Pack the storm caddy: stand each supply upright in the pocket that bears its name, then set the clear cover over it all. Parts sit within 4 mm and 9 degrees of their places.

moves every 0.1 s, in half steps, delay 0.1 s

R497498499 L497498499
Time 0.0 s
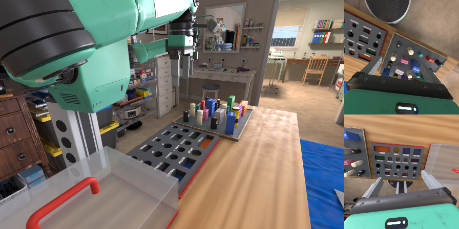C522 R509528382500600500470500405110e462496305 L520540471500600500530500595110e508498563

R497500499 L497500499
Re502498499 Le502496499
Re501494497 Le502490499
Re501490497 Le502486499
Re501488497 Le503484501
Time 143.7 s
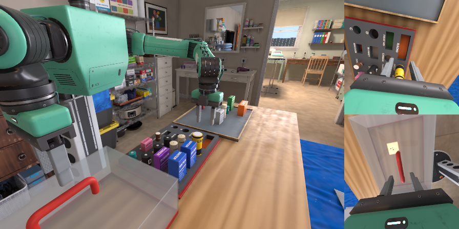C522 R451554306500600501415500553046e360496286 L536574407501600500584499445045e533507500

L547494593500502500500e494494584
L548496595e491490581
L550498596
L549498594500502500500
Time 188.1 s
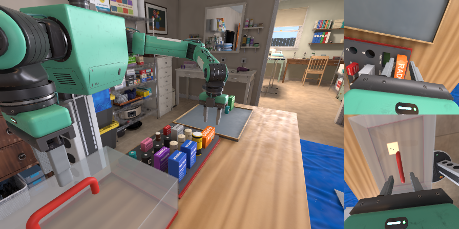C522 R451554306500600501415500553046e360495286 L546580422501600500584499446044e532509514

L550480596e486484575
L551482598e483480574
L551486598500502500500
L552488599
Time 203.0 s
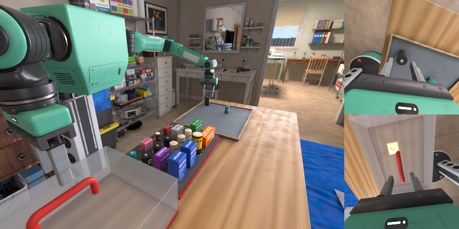C522 R451554306500600500415500553046e360495286 L562588533500600500591500458050e488502582

L500538500
L498520501
L498508501
hold
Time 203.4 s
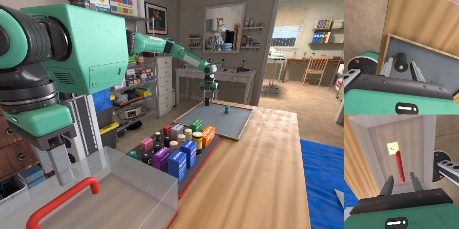C522 R451554306500600500415500553046e360495286 L562595533500600500591500458050e489504581

hold
L497498499500500500480
hold
L498498501
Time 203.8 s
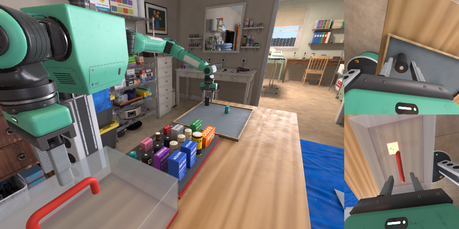C522 R451554306500600500415500553046e360495286 L562596533500600500591500458033e490504581

hold
hold
L498498501500498500496
hold
hold
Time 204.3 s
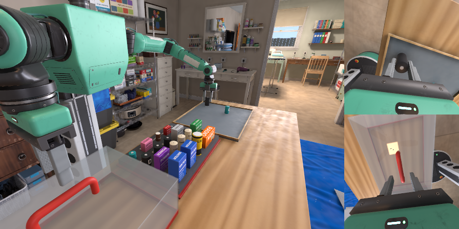C522 R451554306500600500415500553046e360495286 L562596533500600500591500459033e490504581

L497484499
L494470492
L483462464500502500500
L469462433500504500500
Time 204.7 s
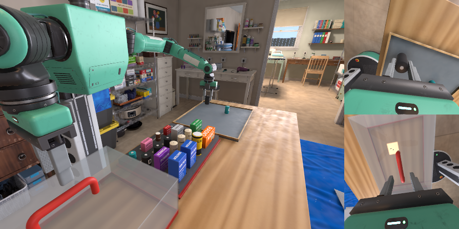C522 R451554306500600500415500553046e360495286 L561591529500600500591500459033e489503582

L461470414502504499500
L459478405500504500500e528496480
L457484401500504500500
L456488404500504500500
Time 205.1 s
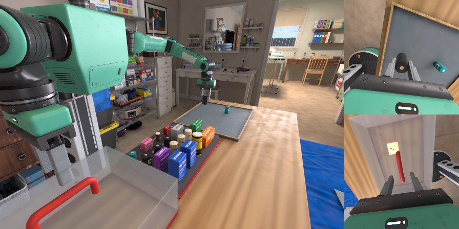C522 R451554306500600500415500553046e360495286 L552586509501600501590500456033e494502578

L454490400498504501500
L454490400498504501500
L454492400500504500500e550506455
L455492402500504500500e555502446
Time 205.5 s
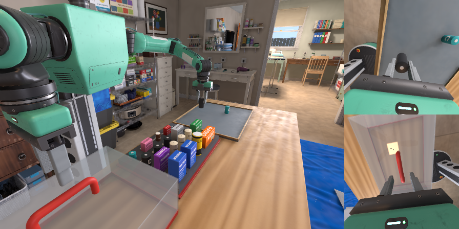C522 R451554306500600500415500553046e360495286 L542584487501600500588500453033e503504570

L455492402500504500500
L455494402498504501500
L455496402498504501500
L456498404500504500500
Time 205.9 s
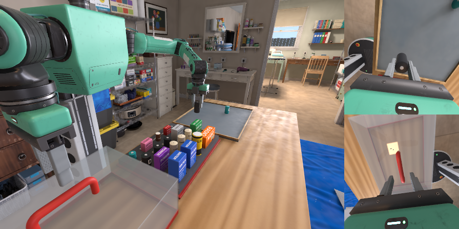C522 R451554306500600500415500553046e360496286 L532583465500600500587500451033e515507555

L456498404500504500500e550514413
L455498402500504500500e548512408
L455502402e543516401
L458506407498504501500e534520405
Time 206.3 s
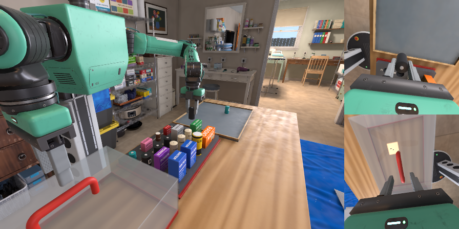C522 R451554306500600500415500553046e360495286 L522584443501600501586500448033e526510535

L462510421e525520414
L469516437
L480518461499502498500
L490514483
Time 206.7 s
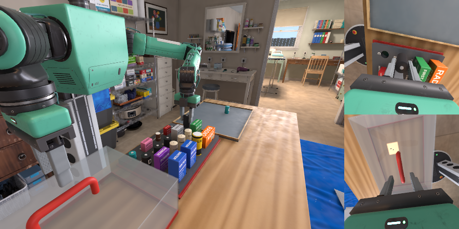C522 R451554305500600501415500553046e360495286 L515587429501600501585500447033e530515520

L496506495
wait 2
L499498503
hold
L500498504
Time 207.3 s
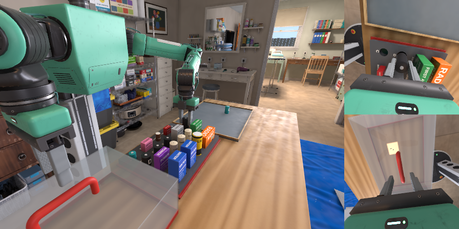C522 R451554305500600501415500553046e360495286 L515588428501600500584499446033e530515519

L501498506
hold
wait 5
L498500501
L498504501498500501500
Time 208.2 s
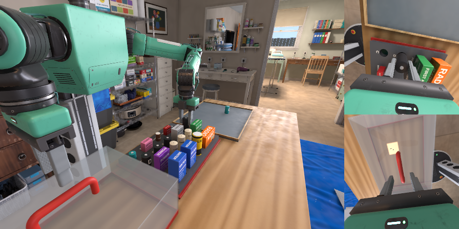C522 R451554306500600501415500553046e360495286 L515588428501600500584499446033e530515519

L498506501
L499508503
L499510503
L498508501
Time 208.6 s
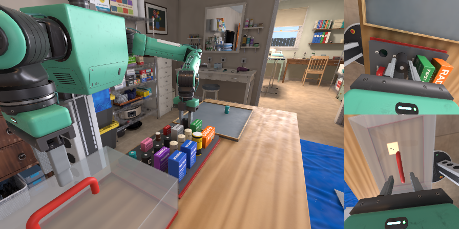C522 R451554306500600501415500553046e360495286 L515590428500600500584500446033e530517519

L498508501
L499508503
L497510503
L497510503
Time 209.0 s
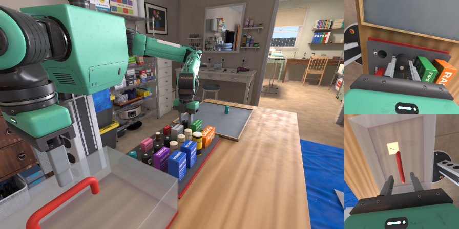C522 R451554305500600501415500553046e360495286 L515593428500600500584499446033e529518519

L499510503
L499508503
L499508503
hold
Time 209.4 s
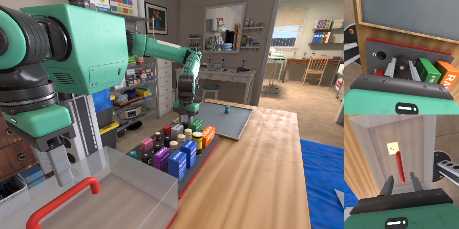C522 R451554305500600501415500553046e360495286 L515595428500600500584499446033e529519519

hold
L499502503500500500510
L499502503500500500509
hold
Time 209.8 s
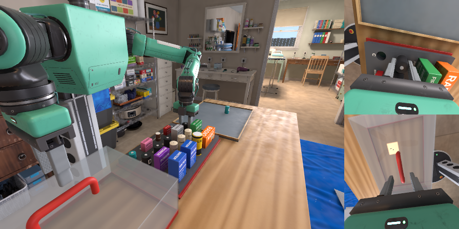C522 R451554306500600501415500553046e360495286 L515596428500600500584500446043e529520519

hold
hold
hold
L498488501
L499474503
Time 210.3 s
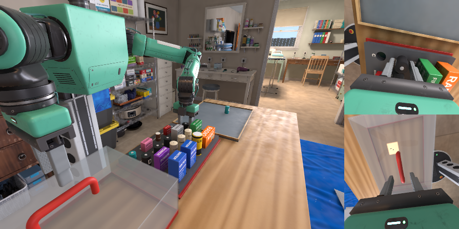C522 R451554306500600501415500553046e360495286 L515596428500600500584500446042e529520519

L502454504
L505436506
L517422519e504452523
L534418535500502500500e499446540
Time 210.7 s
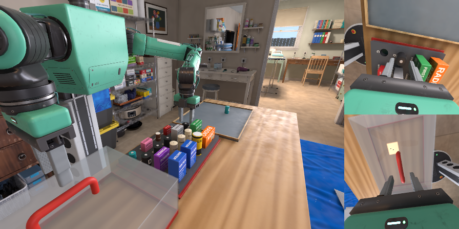C522 R451554305500600501415500553046e360495286 L517582430501600500584500446042e530512522

L553440553500504500500e489460558
L566468567501504502500e482476566
L573492574501504502500e477488565
L576506575500504500500e475492562
